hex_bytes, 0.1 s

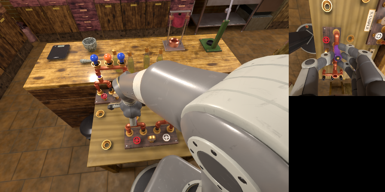R -58 640 309, 1 100 5, -10 -5 99, 18, tips 0 -19 176, 30 12 177, 0 22 179, -30 12 177. Base. Head 32 55. Camera 922, 0 82 57, 100 0 0

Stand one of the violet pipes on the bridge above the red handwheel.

8007FF82B800800800FB48007E980B80080080080081880B80080F7FE800800800800800
